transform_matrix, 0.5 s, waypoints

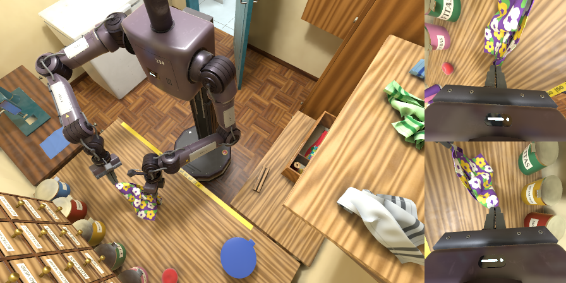R 562 -27 1005, 37 30 -88, 93 -18 33, 2. L 511 152 960, 43 9 -90, -79 -43 -43, 2. Base. Camera 481 486 1879, -33 -25 -91, -54 84 -4
right matrix: 0.055 0.927 0.372 0.562 0.937 -0.177 0.300 -0.027 0.344 0.332 -0.878 1.005; gripper: 0.002
left matrix: 0.428 -0.793 0.434 0.511 -0.897 -0.433 0.093 0.152 0.114 -0.429 -0.896 0.960; gripper: 0.002
base: 0.000 0.000 0.000

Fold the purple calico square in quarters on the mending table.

right matrix: -0.079 0.842 0.534 0.543 0.956 -0.088 0.281 -0.033 0.284 0.532 -0.798 1.059; gripper: 0.005
left matrix: 0.220 -0.756 0.617 0.514 -0.974 -0.208 0.092 0.164 0.059 -0.621 -0.782 1.033; gripper: 0.000
